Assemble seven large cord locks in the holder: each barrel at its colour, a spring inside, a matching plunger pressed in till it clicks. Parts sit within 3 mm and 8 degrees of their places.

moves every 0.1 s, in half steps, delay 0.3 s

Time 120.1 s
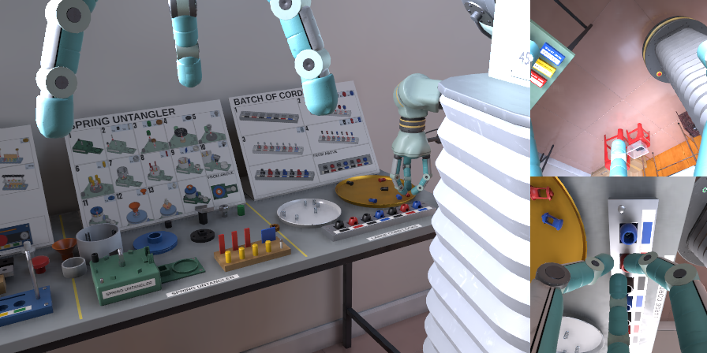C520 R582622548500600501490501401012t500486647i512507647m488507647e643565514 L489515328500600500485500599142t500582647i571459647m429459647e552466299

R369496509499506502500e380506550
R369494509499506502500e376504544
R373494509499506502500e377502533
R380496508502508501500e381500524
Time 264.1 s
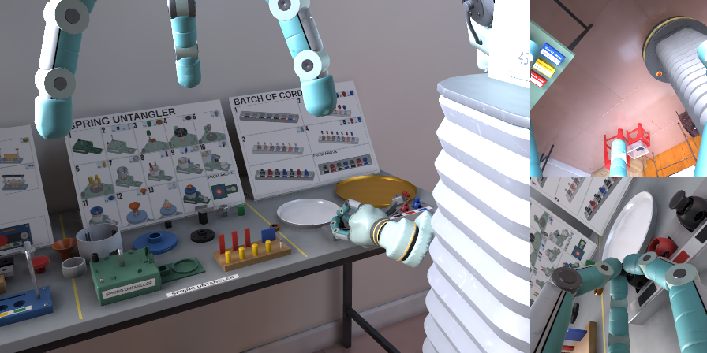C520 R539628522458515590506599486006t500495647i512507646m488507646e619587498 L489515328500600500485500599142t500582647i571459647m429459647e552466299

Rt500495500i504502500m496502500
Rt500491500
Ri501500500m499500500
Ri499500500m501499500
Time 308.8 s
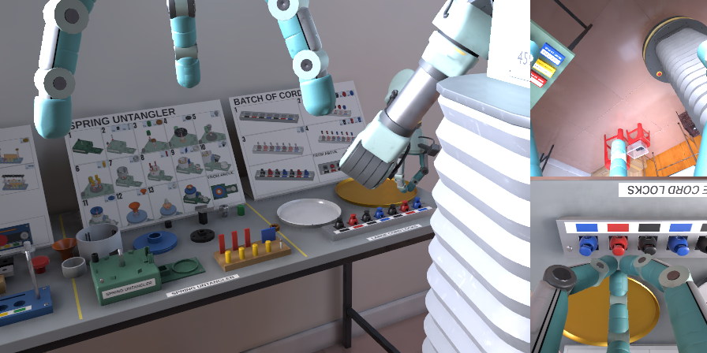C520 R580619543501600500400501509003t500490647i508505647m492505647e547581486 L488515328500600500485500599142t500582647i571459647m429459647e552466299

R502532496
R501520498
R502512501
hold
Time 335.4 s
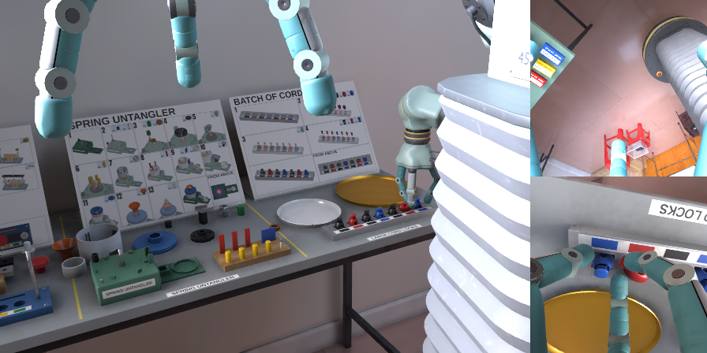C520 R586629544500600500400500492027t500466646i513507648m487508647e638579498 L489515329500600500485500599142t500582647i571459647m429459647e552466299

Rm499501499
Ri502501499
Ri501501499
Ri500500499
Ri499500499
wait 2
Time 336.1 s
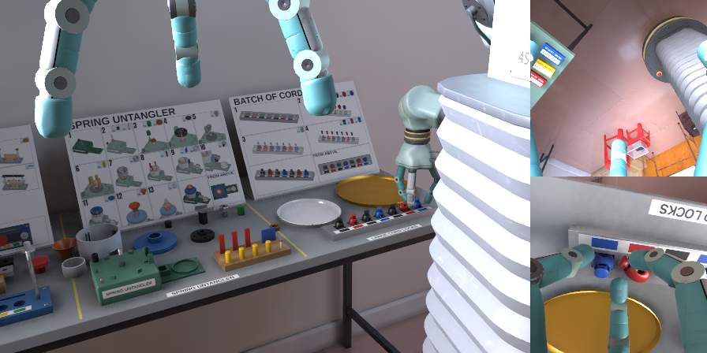C520 R586629544500600500400500492032t500466646i517510647m484510646e638579498 L489515329500600500485500599142t500582647i571459647m429459647e552466299

R504500497500508500500
R504502495500516500500
R504506495e495508488
R504508497500508500500e490510488
R503510499
hold
R502504501
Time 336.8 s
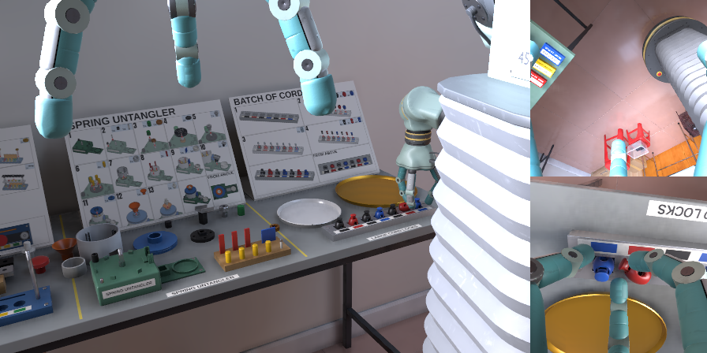C520 R586629544500600500400500498032t500466646i517510647m484510646e638579497 L489515329500600500485500599142t500582647i571459647m429459647e552466299

hold
hold
hold
Ri497498500m502498500
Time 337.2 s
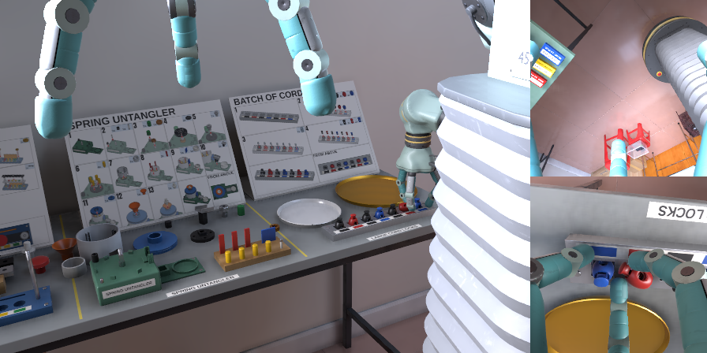C520 R586631544500600500400500500032t500466646i517510647m484510646e637580496 L489515329500600500485500599142t500582647i571459647m429459647e552466299

hold
Rm502498500
Ri497499500m503499500
Ri497499500m503499500
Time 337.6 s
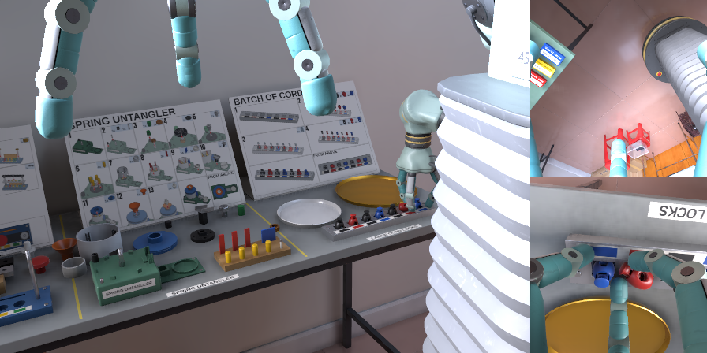C520 R586631544500600500400500500031t500466646i516509647m484509646e637580496 L489515329500600500485500599142t500582647i571459647m429459647e552466299

Ri497499500m503499500
Ri497498500m503499500
hold
Ri497499500m503499500
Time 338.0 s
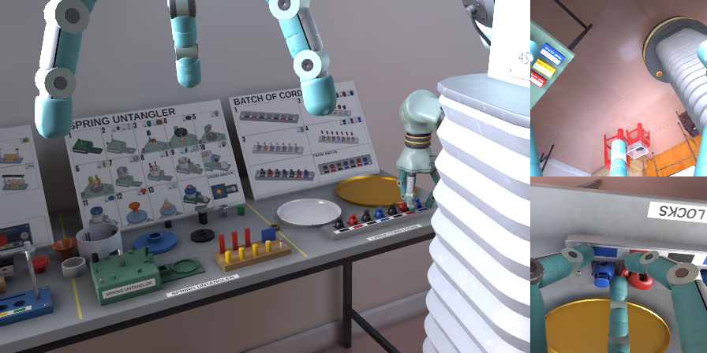C520 R586631544500600500400500500027t500466646i513508647m486508647e637580496 L489515329500600500485500599142t500582647i571459647m429459647e552466299

hold
Ri497500500
Ri496500500m503500500
hold
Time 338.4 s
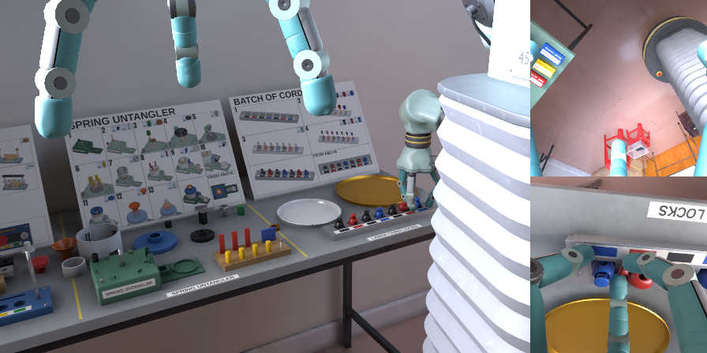C520 R586631544500600500400500500025t500466646i512506647m487507647e637580496 L489515328500600500485500599142t500582647i571459647m429459647e552466299

Ri495500499
Ri494500498
hold
hold
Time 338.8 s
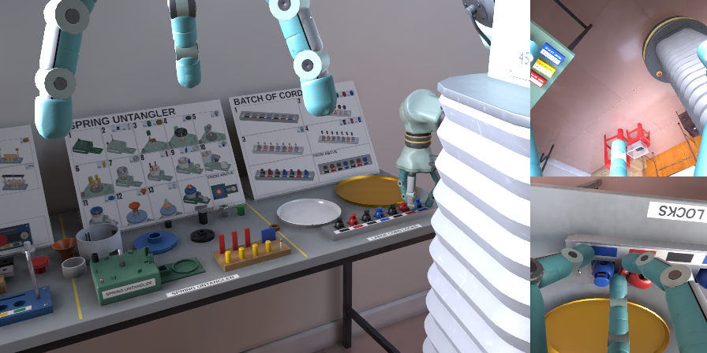C520 R586631544500600500400500500025t500466646i511506648m487507648e637580496 L489515328500600500485500599142t500582647i571459647m429459647e552466299

hold
R502498501
hold
R502494501
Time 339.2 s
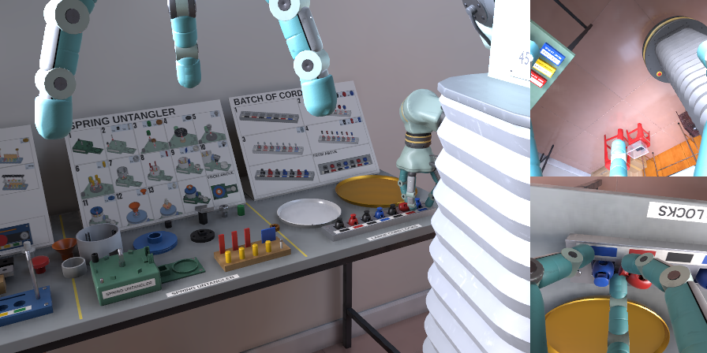C520 R586631544500600500400500500025t500466646i510506648m487507649e637580496 L489515328500600500485500599142t500582647i571459647m429459647e552466299

R500494500
R500490500
R501490498
R503488499i497499498
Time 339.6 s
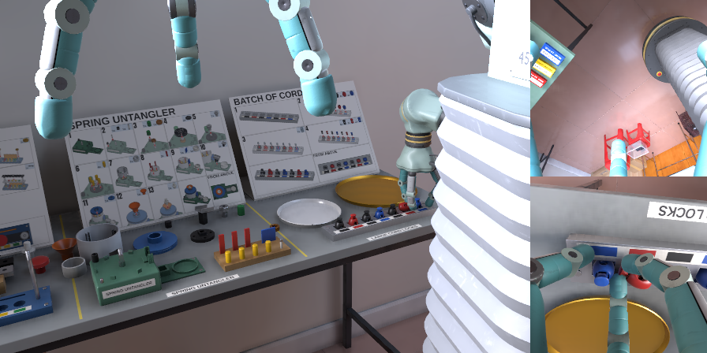C520 R587630544500600500400500500024t500466646i510506648m487507649e637580496 L489515328500600500485500599142t500582647i571459647m429459647e552466299

R503488499
R502490501m504500500
Ri497499499
hold
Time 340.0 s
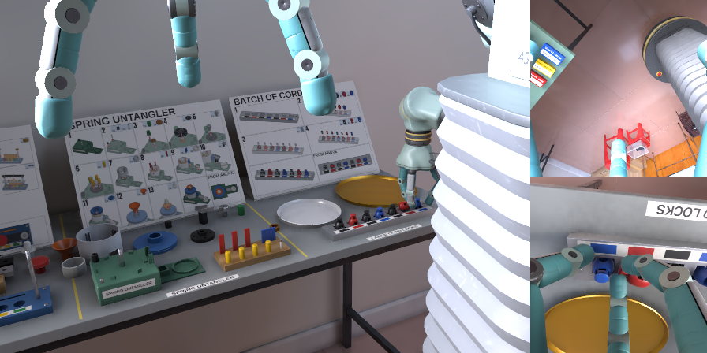C520 R586629543500600500400500500024t500466646i509506648m487508649e638579497 L489515329500600500485500599142t500582647i571459647m429459647e552466299

hold
hold
R503492499
R503486499499500502500
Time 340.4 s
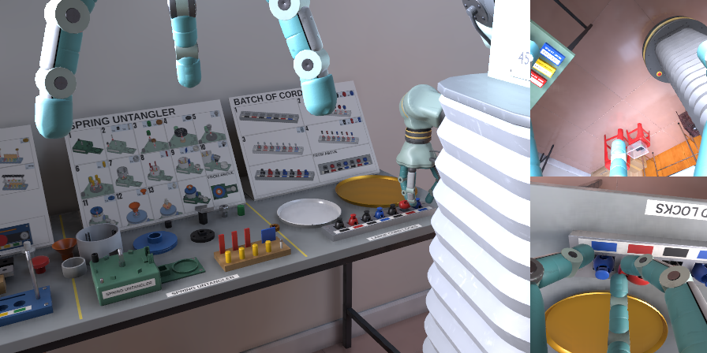C520 R586628544500600500400500500024t500466646i509506648m487508650e638578497 L489515329500600500485500599142t500582647i571459647m429459647e552466299

R502482501
R501480503
R499482506
R497486514e493494519
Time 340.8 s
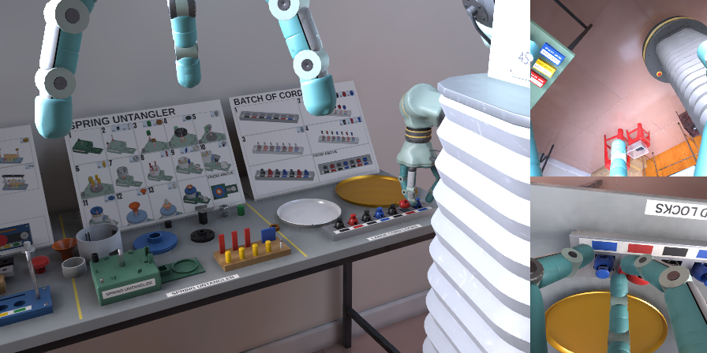C520 R587627543500600500400500500024t500466646i509506648m487508650e639578498 L489515329500600500485500599142t500582647i571459647m429459647e552466299

R493492532e482498527
R488496552e471498537
R483498567e463496549
R480498577e454496553
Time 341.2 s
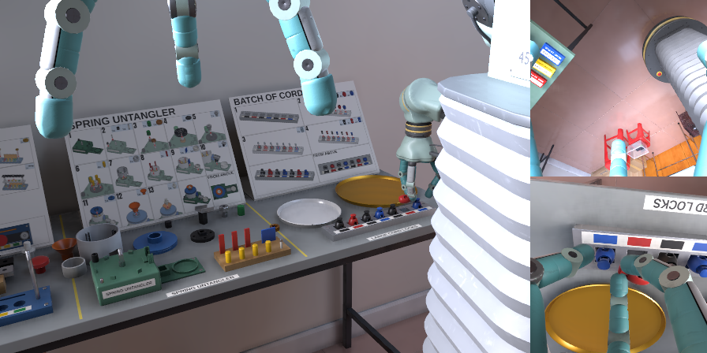C520 R586624545500600500400500500024t500466646i509506648m487508650e640576500 L489515329500600500485500599142t500582647i571459647m429459647e552466299

R478502581e449496553
R480506582e445496549
R481514575e444500542
R483520565
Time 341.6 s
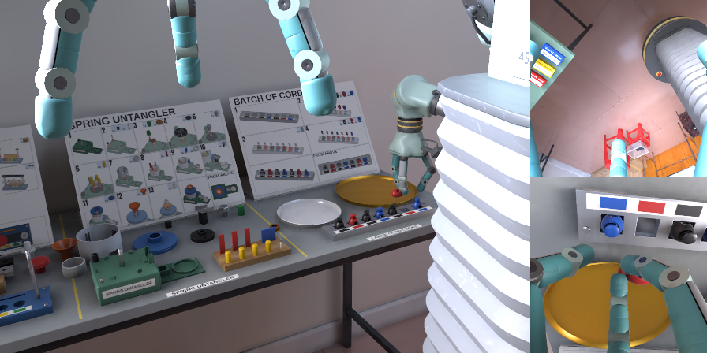C520 R584624553500600499400500500024t500466646i509506648m487508650e634576508 L489515328500600500485500599142t500582647i571459647m429459647e552466299

R488524547
R493522532
R497518516
R499516506
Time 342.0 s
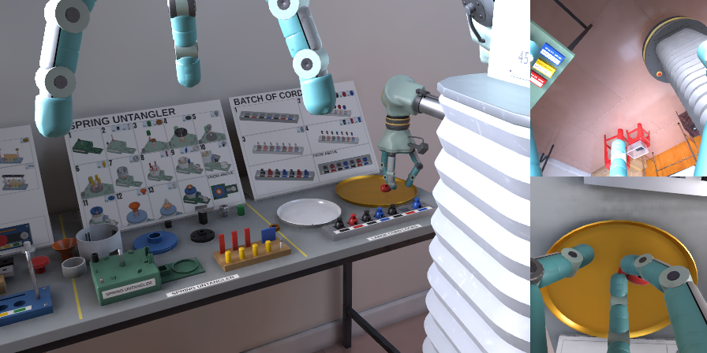C520 R579627569500600499400500500024t500466646i509506648m487508650e625575516 L488515329500600500485500599142t500582647i571459647m429459647e552466299

R502512501
R503508499
R501504498
R501500498
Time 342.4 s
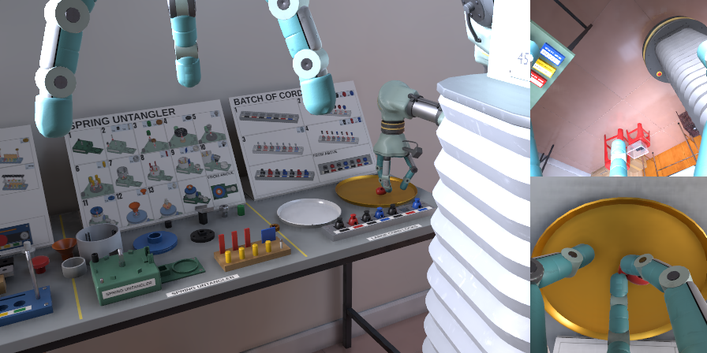C520 R578630573500600499400500500024t500466646i509506648m487508650e620576518 L488515329500600500485500599142t500582647i571459647m429459647e552466299

hold
hold
hold
R503498499i498500499m503500499
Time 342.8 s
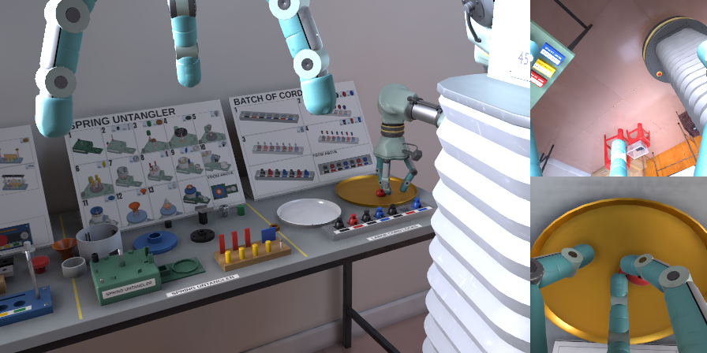C520 R578632573500600500400500500023t500466646i509506648m487508650e620576517 L489515329500600500485500599142t500582647i571459647m429459647e552466299

R503500499i499500500m501500500
Rt500499500i501500500m499500500
Rt500497500i502501500m498501500
Ri503502500m497502500
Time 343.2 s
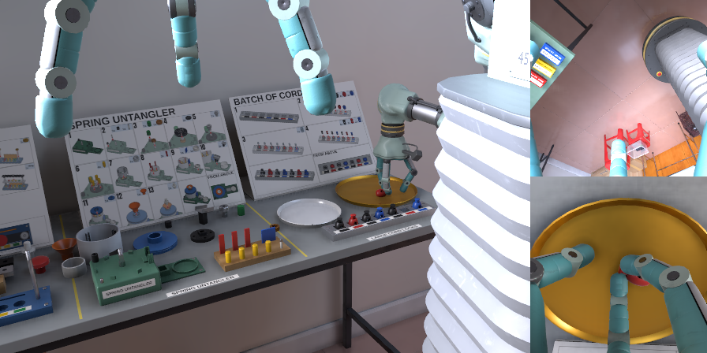C520 R578632573500600500400500500023t500466646i509506648m487508650e620576517 L489515329500600500485500599142t500582647i571459647m429459647e552466299

Rt500501500
Rt500503500
Rt500505500i507504499m495503498
Rt500505500i510506499m492504497
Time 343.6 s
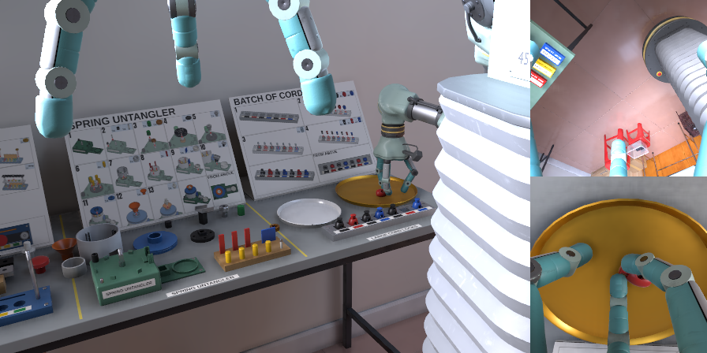C520 R578632573500600500400500500027t500464646i511506648m485508650e620576517 L489515329500600500485500599142t500582647i571459647m429459647e552466299

Rt500506500m494503497
Rt500503501i503502500m498501499
Rt500504501m502499500
Rt500504500m502499500
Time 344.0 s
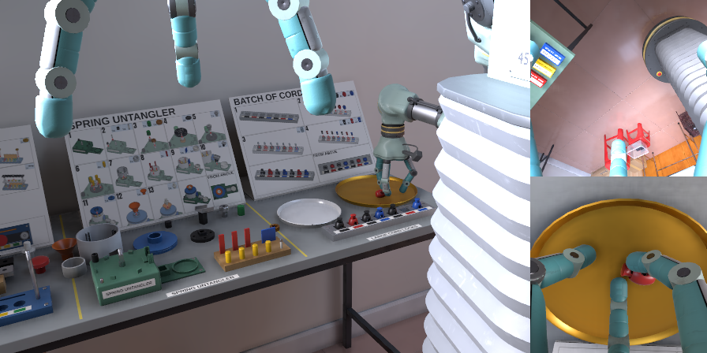C520 R578632573500600500400500500032t500469646i516510647m481511648e620576517 L489515329500600500485500599142t500582647i571459647m429459647e552466299

Rt500505500
hold
hold
hold
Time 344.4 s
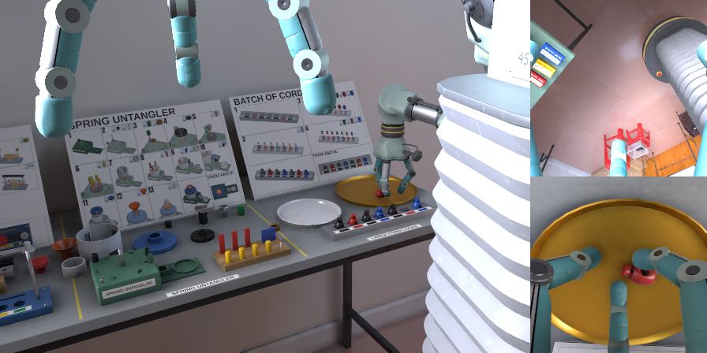C520 R578632573500600500400500500032t500474647i520512647m480512647e620576517 L489515329500600500485500599142t500582647i571459647m429459647e552466299

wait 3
R500498500501490498500
R500500500501478498500
R499500502501470498500
R499500502500468500500
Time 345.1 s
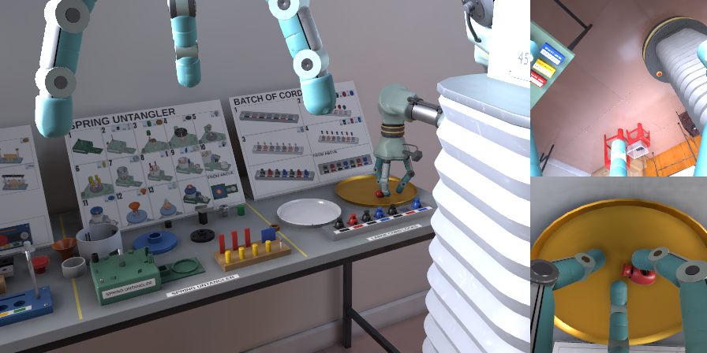C520 R578632573500600500400500500030t500477647i520512647m480512647e620576517 L489515329500600500485500599142t500582647i571459647m429459647e552466299

R500502500502478501500
R500504500
R503504499
R503502499e491506496
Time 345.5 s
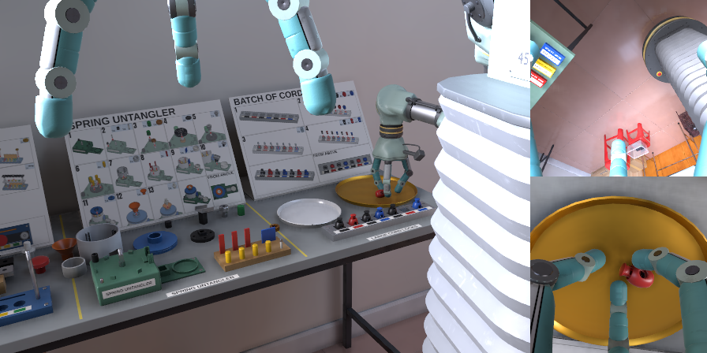C520 R578633574501600500401501485030t500477647i520512647m480512647e620575518 L489515329500600500485500599142t500582647i571459647m429459647e552466299

hold
hold
R501498498
hold
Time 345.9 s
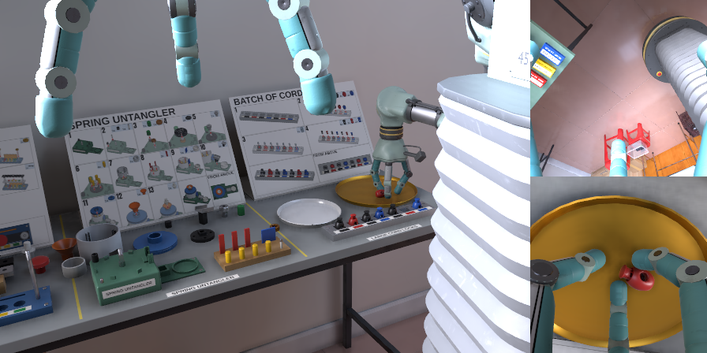C520 R578634574500600501402501480030t500477647i520512647m480512647e620576518 L489515329500600500485500599142t500582647i571459647m429459647e552466299

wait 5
Ri498498501m503499501
hold
Ri498498501
Ri497499500m502498500
Ri497499500m502498500
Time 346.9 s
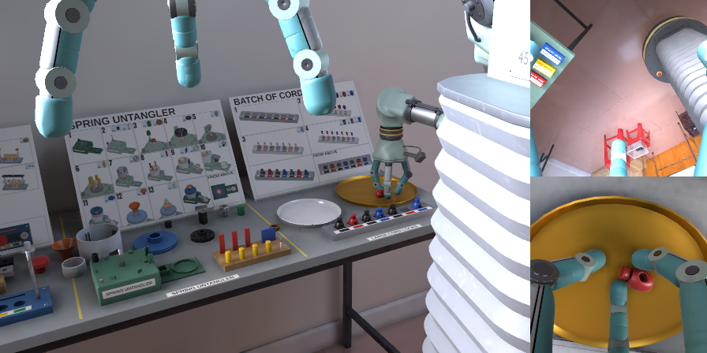C520 R578634574500600501402501480030t500477647i520512647m480512647e620576517 L489515329500600500485500599142t500582647i571459647m429459647e552466299

Ri497499500m502498500
Ri497498500m503499500
Rm503499500
Ri498498500m503499500
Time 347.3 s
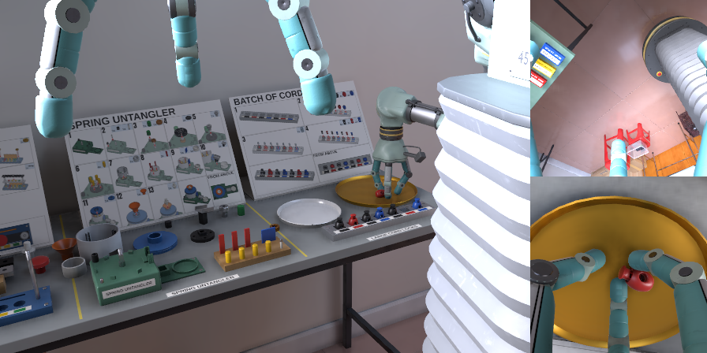C520 R578634574500600501402501480025t500477647i516510648m483510648e620576517 L489515329500600500485500599142t500582647i571459647m429459647e552466299

Ri497499500m503498500
hold
Ri497500500m503499500
Ri497499500m503498500
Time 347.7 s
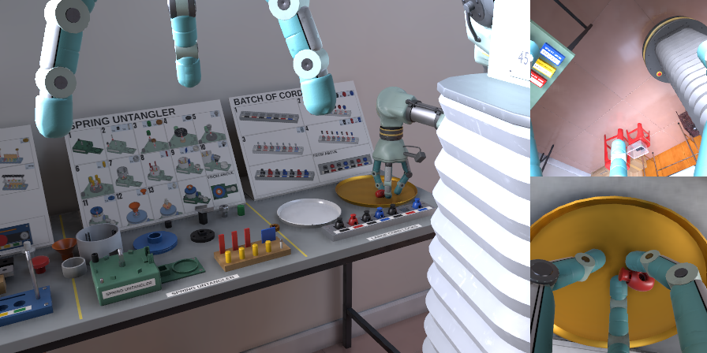C520 R578634574500600501402501480022t500477647i515508648m485508648e620576517 L489515329500600500485500599142t500582647i571459647m429459647e552466299

Rm504498500
Ri496498499m504498499e518480518
Re535460533
Rm503500499e544442546
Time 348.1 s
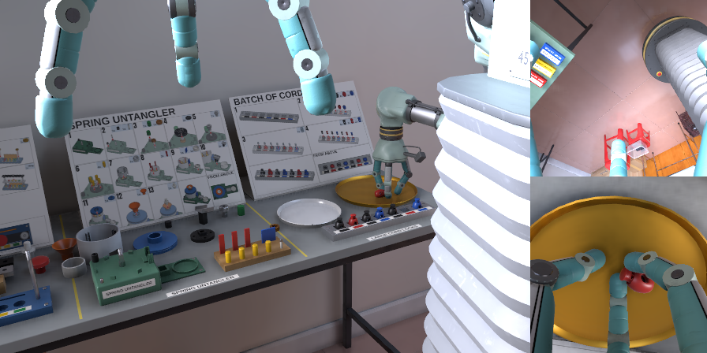C520 R578634574500600501402501480018t500477647i513507649m487507649e620576517 L489515329500600500485500599142t500582647i571459647m429459647e552466299

Re541436549
Re535432551
Re529430550
Re520430550
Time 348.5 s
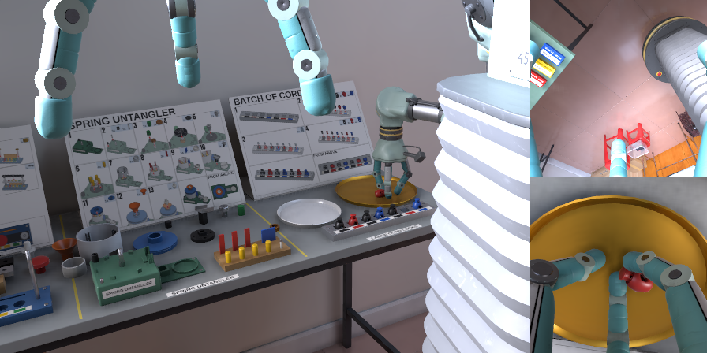C520 R577634574501600501402501480017t500477647i512506649m488506649e625571521 L488515329500600500485500599142t500582647i571459647m429459647e552466299

R501494498e513444537
R501490498
R501482498
R503474499
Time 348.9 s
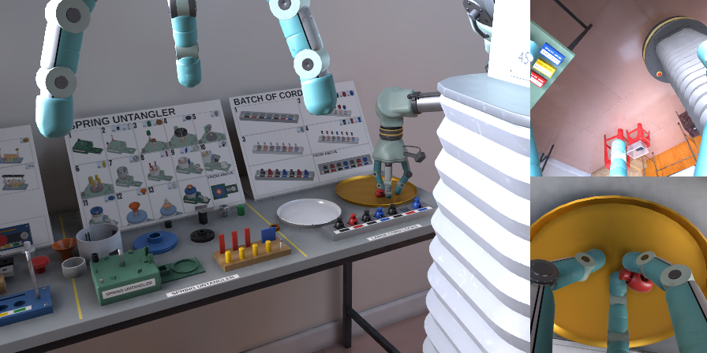C520 R578634574501600501402501480017t500477647i512506649m488506649e630558530 L489515329500600500485500599142t500582647i571459647m429459647e552466299

R503454499
R502434496499498502500e515474510
R502424496502496501500e521470508
R504426491505490503500
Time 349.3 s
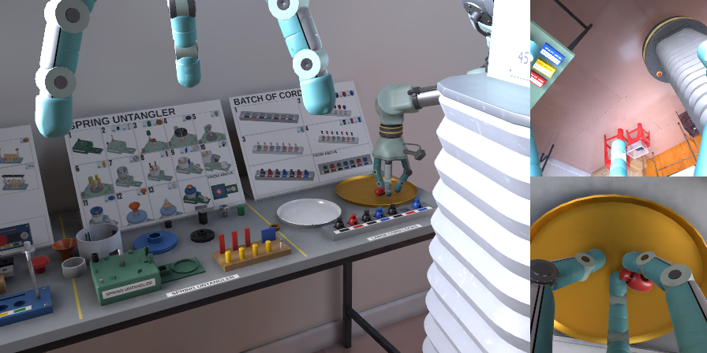C520 R577632574500600501402501480017t500477647i512506649m488506649e632553533 L488515329500600500485500599142t500582647i571459647m429459647e552466299

R505446485513482504500
R506468478519474507500
R508486470529464510500
R509494464538454510500
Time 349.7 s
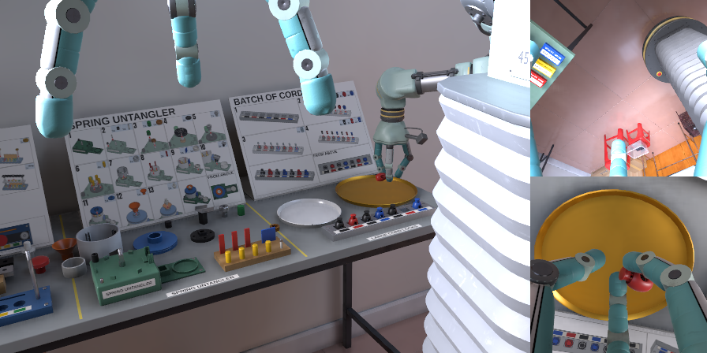C520 R577620573500600502402500478017t500477647i512506649m488506649e636548534 L489515329500600500485500599142t500582647i571459647m429459647e552466299

R510498456546446507500e559548411
R510500452551442505500
R511500450555442502500
R510500452557442497500
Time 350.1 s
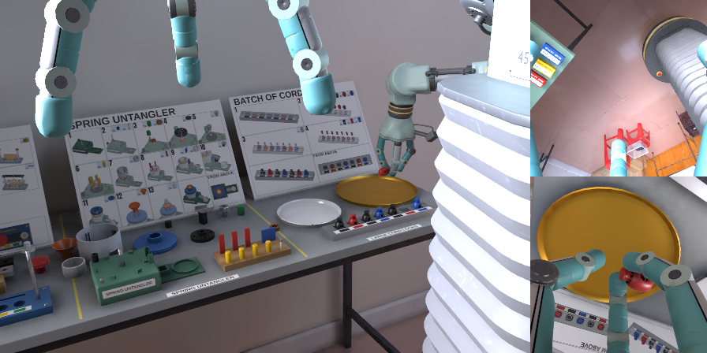C520 R578617569493598517409501459017t500477647i512506649m488506649e645550527 L488515329500600500485500599142t500582647i571459647m429459647e552466299

R510500452560444492500
R510500453562446488500
R510500452564450487500
R510500453566454483500
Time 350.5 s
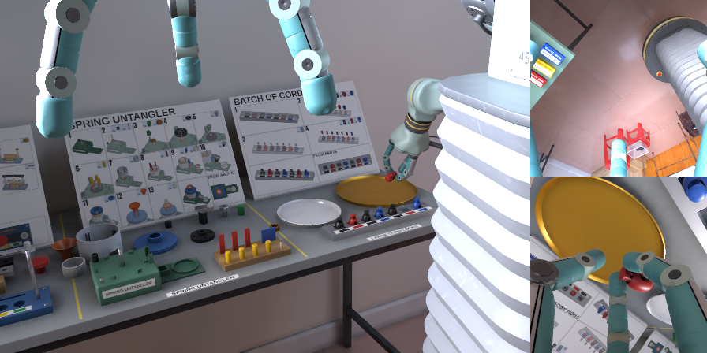C520 R580617562481588543429518432017t500477647i512506649m488506649e655557509 L489515329500600500485500599142t500582647i571459647m429459647e552466299

R510502453566458479500
R509502455567462477500
R510502458566466475500
R509502460564472474500
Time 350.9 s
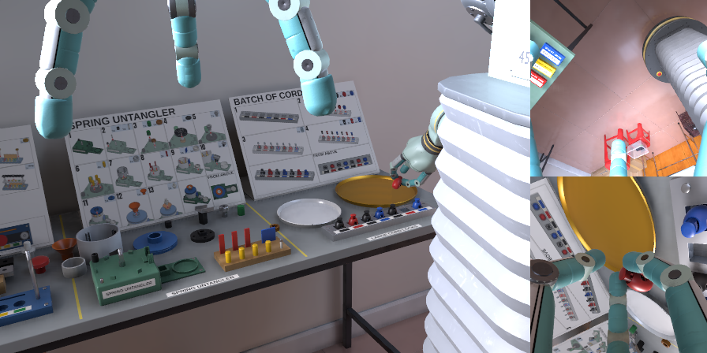C520 R581617554471570566455550426017t500477647i512506649m488506649e662561490 L489515328500600500485500599142t500582647i571459647m429459647e552466299

R508502461562476473500
R508502461561480472500e483522422
R507504463558482473500e485514457
R505502471550486476500e489512481
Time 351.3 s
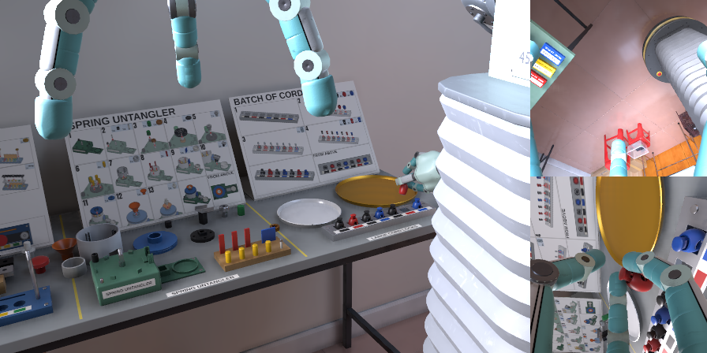C520 R582617547464548580476578442017t500477647i512506649m488506649e663565471 L489515328500600500485500599142t500582647i571459647m429459647e552466299

R503502477540490482500e487512489
R503504486529496487500e487514494
R502504492520498492500e488510496
R502504496
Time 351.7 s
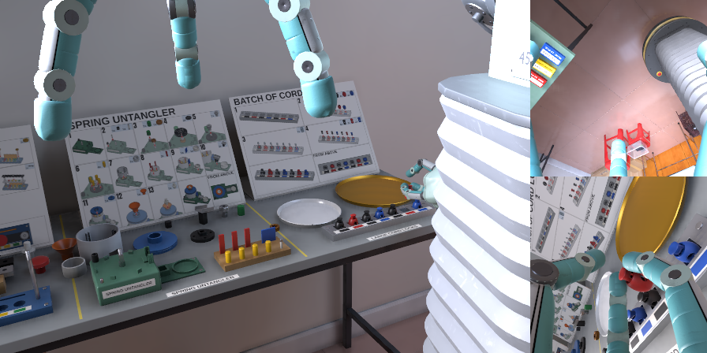C520 R583617541460524588497596472017t500477647i512506649m488506649e660568461 L489515328500600500485500599142t500582647i571459647m429459647e552466299

hold
hold
hold
hold
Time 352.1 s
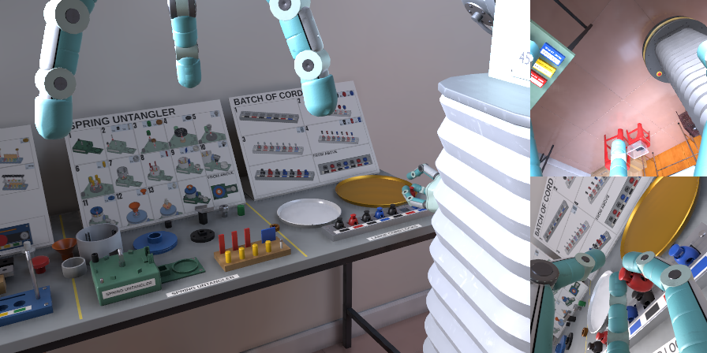C520 R583617538459512590505599489017t500477647i512506649m488506649e659570460 L489515328500600500485500599142t500582647i571459647m429459647e552466299

hold
hold
R502500505
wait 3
R502508501499498497500
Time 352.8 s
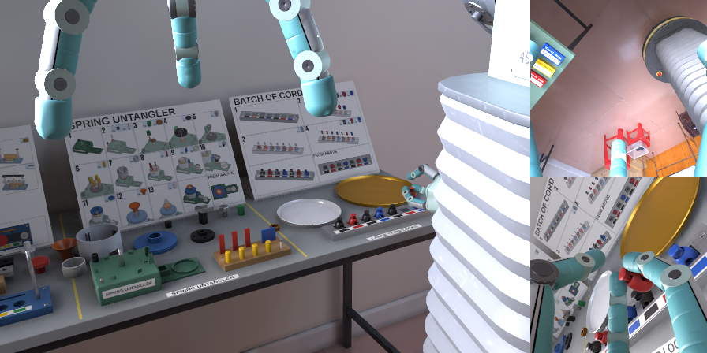C520 R583618538459512590505599490017t500477647i512506649m488506649e659570460 L489515328500600500485500599142t500582647i571459647m429459647e552466299

R500518500498498495500
R500526500496498494500
R499528502496500494500
R499526502
R502522501499500497500
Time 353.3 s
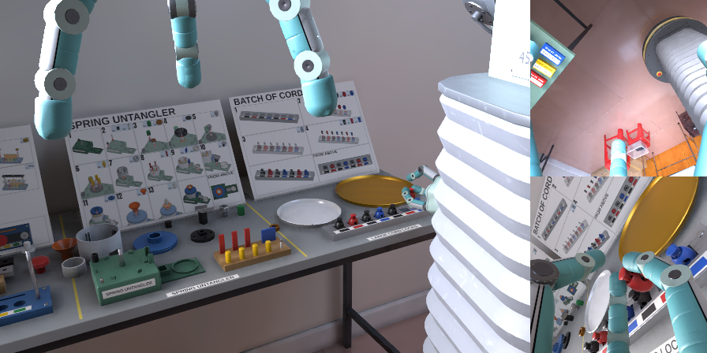C520 R583619538458512590507599489017t500477647i512506649m488506649e658570461 L489515328500600500485500599142t500582647i571459647m429459647e552466299

R502516501
R502512501
hold
R502504501
